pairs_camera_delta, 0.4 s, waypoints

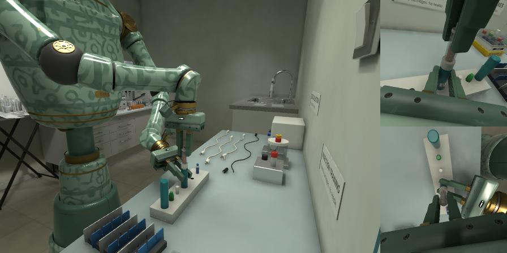R -18 76 618, -2 97 22, -93 -10 36, 16. L -17 152 633, 62 50 -60, -75 15 -65, 20. Base. Camera 365, 1 -97 -23

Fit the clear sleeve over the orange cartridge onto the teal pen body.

R: position x=+0 y=+0 z=+0 rotation rx=-1.1 ry=+53.8 rz=+12.3 grip=-3 | L: position x=+0 y=+0 z=+0 rotation rx=+0.0 ry=-0.1 rz=+0.1 grip=-4 | base forward=+0 left=+0 turn_left=+0.0
